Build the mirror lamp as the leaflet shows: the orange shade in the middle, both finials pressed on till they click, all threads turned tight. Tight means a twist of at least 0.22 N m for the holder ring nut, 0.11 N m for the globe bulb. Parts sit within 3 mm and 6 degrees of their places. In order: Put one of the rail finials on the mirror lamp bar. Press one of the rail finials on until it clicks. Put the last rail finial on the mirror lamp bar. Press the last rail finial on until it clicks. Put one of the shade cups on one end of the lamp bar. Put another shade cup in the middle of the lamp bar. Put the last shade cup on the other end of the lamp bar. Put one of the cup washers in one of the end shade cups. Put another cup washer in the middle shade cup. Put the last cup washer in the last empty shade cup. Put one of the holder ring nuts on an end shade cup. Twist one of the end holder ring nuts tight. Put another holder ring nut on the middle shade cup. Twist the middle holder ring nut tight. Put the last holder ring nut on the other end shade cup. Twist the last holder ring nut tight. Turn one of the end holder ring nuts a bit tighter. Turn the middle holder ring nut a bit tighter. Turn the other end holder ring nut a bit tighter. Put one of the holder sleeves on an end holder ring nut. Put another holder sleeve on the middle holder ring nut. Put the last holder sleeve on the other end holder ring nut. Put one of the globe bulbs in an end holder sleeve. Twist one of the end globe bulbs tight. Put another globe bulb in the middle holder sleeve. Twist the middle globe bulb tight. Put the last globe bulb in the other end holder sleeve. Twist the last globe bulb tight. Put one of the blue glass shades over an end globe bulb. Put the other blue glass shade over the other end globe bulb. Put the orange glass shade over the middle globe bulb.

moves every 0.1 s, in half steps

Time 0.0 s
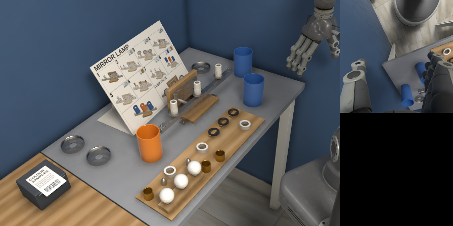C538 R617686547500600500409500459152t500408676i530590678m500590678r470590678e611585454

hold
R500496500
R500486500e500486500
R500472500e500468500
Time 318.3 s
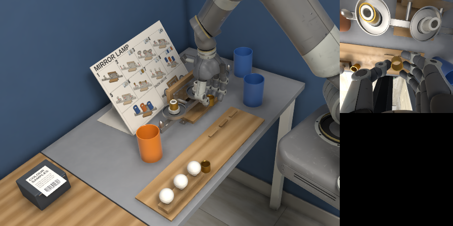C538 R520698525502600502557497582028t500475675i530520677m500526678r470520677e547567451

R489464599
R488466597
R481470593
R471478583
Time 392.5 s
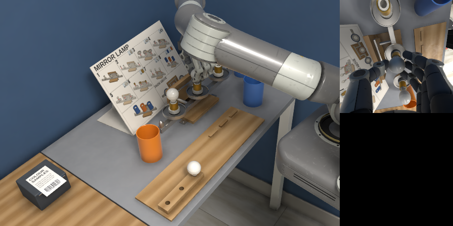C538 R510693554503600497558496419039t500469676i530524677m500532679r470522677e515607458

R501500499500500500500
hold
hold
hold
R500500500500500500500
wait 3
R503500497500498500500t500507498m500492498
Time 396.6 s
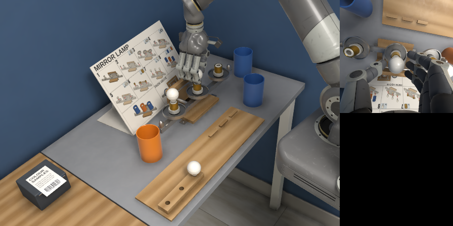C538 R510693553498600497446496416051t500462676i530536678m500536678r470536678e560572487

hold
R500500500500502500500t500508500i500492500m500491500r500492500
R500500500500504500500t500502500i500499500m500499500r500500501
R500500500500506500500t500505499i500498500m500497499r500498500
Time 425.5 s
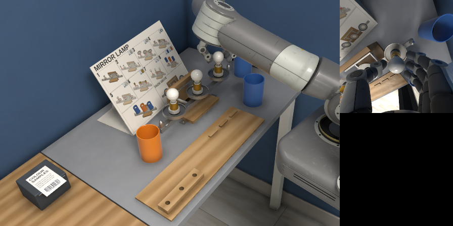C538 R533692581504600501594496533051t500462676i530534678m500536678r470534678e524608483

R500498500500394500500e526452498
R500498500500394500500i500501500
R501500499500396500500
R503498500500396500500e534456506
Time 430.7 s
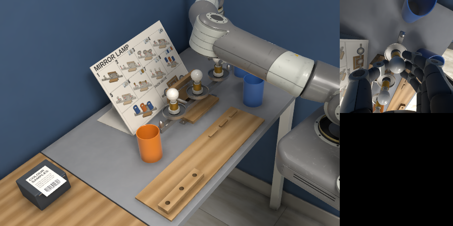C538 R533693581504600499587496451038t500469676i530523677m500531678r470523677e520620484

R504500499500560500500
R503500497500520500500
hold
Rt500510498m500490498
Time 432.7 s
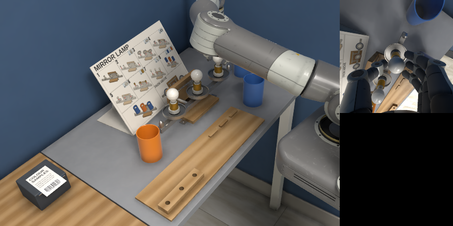C538 R533693581504600500598496483049t500464676i530530677m500536679r470530677e520618484

R501500499500394500500t500497500
R503498500500394500500m500499499
R501498499501396499500i500502500r500502500e519452493
R499498499501396499500
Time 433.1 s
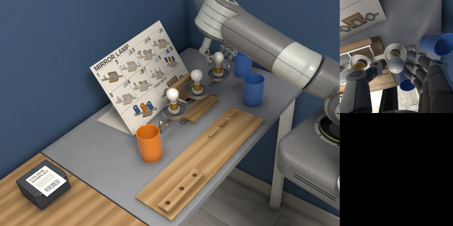C538 R534693581503600502585496552051t500462676i530535678m500535678r470535678e525606483

R499500499500396500500
R501498501500394500500e532454508
R503498500500394500500
R499500499500396500500
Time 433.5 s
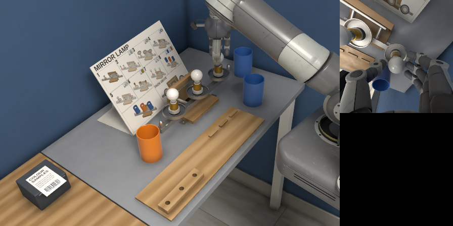C538 R533693581500600504520496598051t500462676i530535678m500535678r470535678e532595484

R500500500500396500500e539462515
R501500501500394500500
R501500501500394500500
R501498501500396500500e541476519
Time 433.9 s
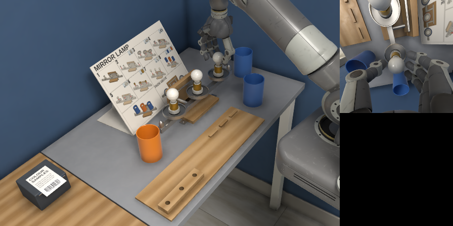C538 R533693581497600503434496575051t500462676i530535678m500535678r470535678e542587488

R501498499500396500500
R500500500500396500500
R500498500500396500500
R501500501500396500500e532492519
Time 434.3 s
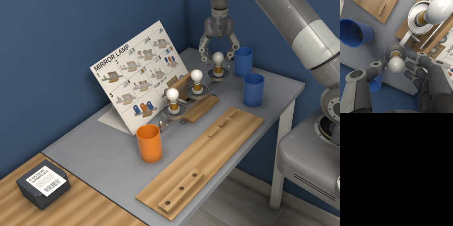C538 R533693581496600500400496503051t500462676i530535678m500535678r470535678e551583492

R500500500500394500500
R500500500500394500500
R501498501500396500500
R500500500500396500500e522498517
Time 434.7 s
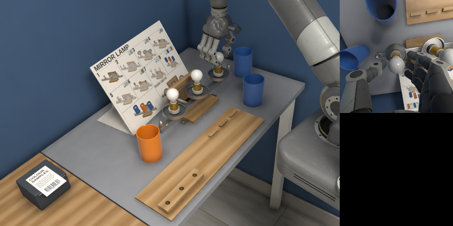C538 R534693581497600497430496429051t500462676i530535678m500535678r470535678e558581497

R497500500500402500500
R497500500500440500500
R501500501
R503500500500498500500
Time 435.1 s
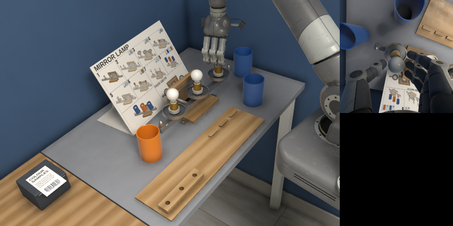C538 R533693581499600496461496408051t500462676i530535678m500535678r470535678e561581499

hold
hold
R500500500500504500500t500505500i500496500m500496500r500496500
R500500500500506500500t500512500i500489500m500489500r500489500
R500500500500506500500t500504499i500499500m500498500r500499500
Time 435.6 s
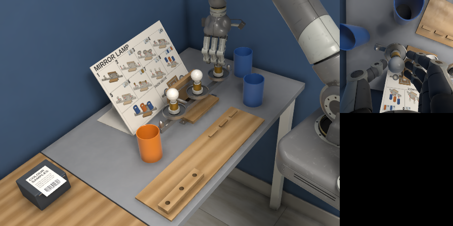C538 R533693581499600496459496409047t500464676i530534678m500533678r470533678e561581499

R500500500500510500500t500501500i500498500m500500499r500498500
R500500500500520500500t500502499m500498499
R500500500500536500500t500507499i500496500m500495500r500496500
R500500497500566500500t500510497i500495499m500494499r500495499
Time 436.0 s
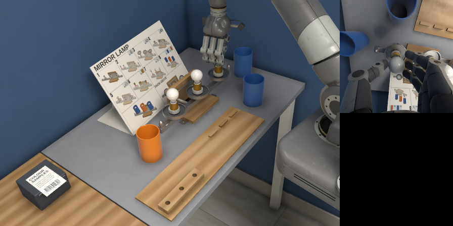C538 R534693581498600497448496415042t500467676i530530678m500532678r470530678e560581498

R500500497500592500500t500511497i500495499m500493499r500495499e472504482
R500500497500602500500
R499500499500604500500m500492499
R499500499500606500500
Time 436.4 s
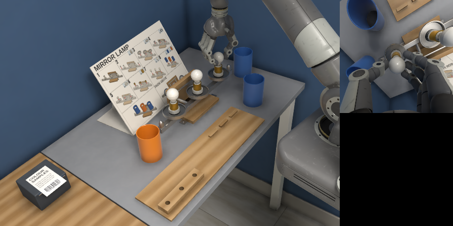C538 R534693581496600498405496468039t500469676i530525677m500532678r470525677e554582494

R499500499500606500500i500499500m500492498r500499500e461510477
R499500499500604500500t500509498m500491498
R497500500500604500500i500499500r500499500
R497500500500604500500e457522478
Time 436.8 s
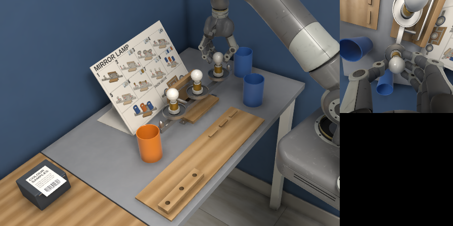C538 R534693581496600502417496556039t500469676i530524677m500531678r470524677e546585490

R497500500500604500500
R499500501500604500500
R499500501500606500500e455536482
R499500501500606500500
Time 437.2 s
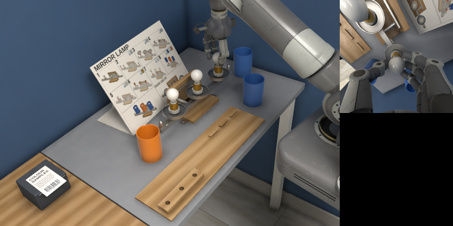C538 R533693581498600504485496599039t500469676i530524677m500531678r470524677e536591485

R499500501499604499500
R500500503499604499500e459548489
R501500501501604499500
R501500501501604499500
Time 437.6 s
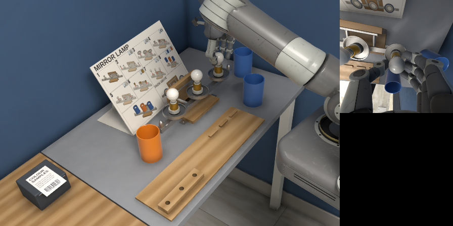C538 R533693581502600504561496579039t500470676i530524677m500531679r470524677e527601482

R503500503500604500500t500510498i500499500r500499500e472554502
R503500503499604501500m500490498
R503502500500606500500
R504502502500606500500e481554507
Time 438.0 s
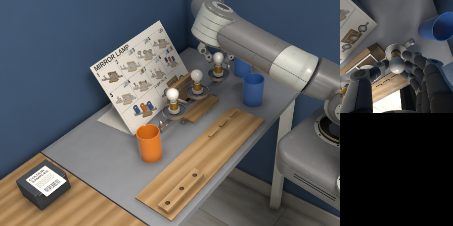C538 R533693581504600501598496520039t500470676i530523677m500532679r470523677e522612483

R504502502500604500500
R504502499500604500500
R504502499499598501500e493548513
R504502499499562501500
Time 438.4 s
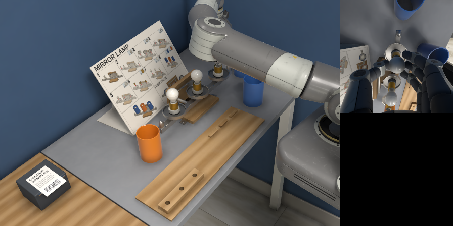C538 R533693581504600499582496443038t500470676i530523677m500532679r470523677e519624485

hold
hold
hold
R500500500500500500500
hold
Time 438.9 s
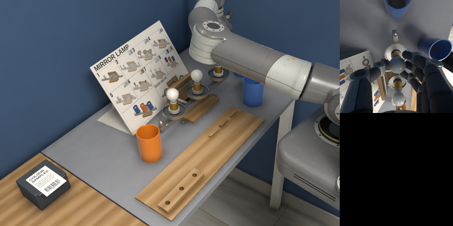C538 R533693582503600498571497429038t500470676i530523677m500532679r470523677e519625485

R501500499
hold
Rt500505498m500494498
R503500497500496500500t500501500m500499500
R504500496499490499500t500499500i500501500m500501500r500501500
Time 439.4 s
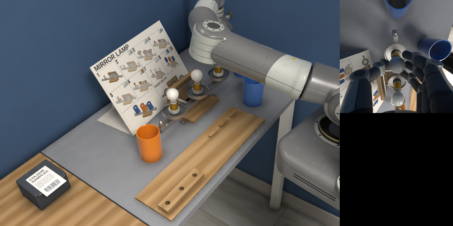C538 R533693581503600498572496431040t500469676i530523677m500532679r470523677e519625485

R503500497499478499500t500498500i500503500m500503500r500503500
R501502499500456500500t500497500i500505500m500504500r500505500
R501502499500424500500t500495499i500508500m500506499r500508500
R501498499500402500500t500494500i500509501m500503500r500509501e510456493
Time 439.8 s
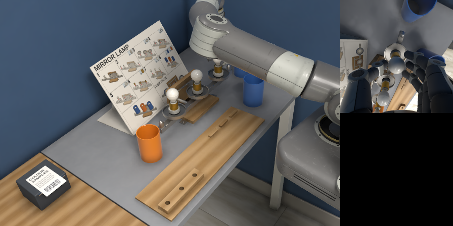C538 R533694581504600499591496460047t500465676i530528677m500536679r470528677e520620484

R501498499500396500500t500496500i500507501m500500499r500507501
R501500499500396500500t500498500i500505501r500505501
R500500500500394500500
R500498500500394500500m500499500e521452496
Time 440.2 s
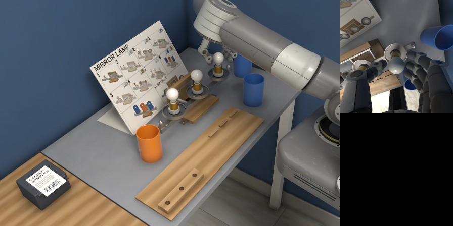C538 R533693581503600502587496549051t500462676i530535678m500536678r470535678e524608483

R500498500500396500500
R501500499500396500500
R501498499500394500500
R500498500500394500500e534458506
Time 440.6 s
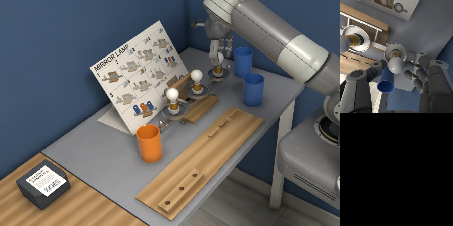C538 R533693581500600504524496597051t500462676i530535678m500536678r470535678e531597484

R500500500500396500500
R500500500500396500500
R503498500500394500500
R503498500500394500500e539472518
